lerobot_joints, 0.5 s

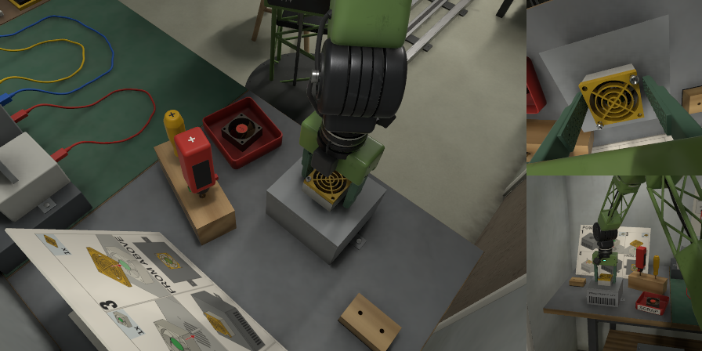R joints -11 36 105 0 39 38, 813 153 899, 0 0 -100, 45 89 0, 76. Torso joints 560. Camera 1173 131 1472, -52 -13 -85, -26 96 1
{"j1.pos": -11.4, "j2.pos": 36.1, "j3.pos": 105.2, "j4.pos": 0.4, "j5.pos": 38.7, "j6.pos": 38.1, "grip.pos": 73, "t1.pos": 560.3}

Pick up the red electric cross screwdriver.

{"j1.pos": -10.7, "j2.pos": 32.4, "j3.pos": 102.1, "j4.pos": 0.0, "j5.pos": 45.5, "j6.pos": 38.7, "grip.pos": 73, "t1.pos": 560.3}
